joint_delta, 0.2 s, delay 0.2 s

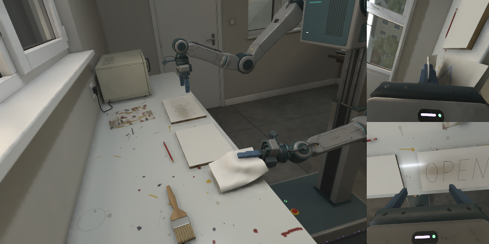R joints 48 0 68 0 -116 0, 725 -240 184, 0 0 -100, 0 -100 0, 110. L joints 0 9 84 -44 14 -22, 654 275 64, 98 -18 5, 0 -27 -96, 2. Torso joints 915. Camera 949 892 565, -15 -88 -45, -97 22 -11

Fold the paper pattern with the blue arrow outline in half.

L503479481458501418499
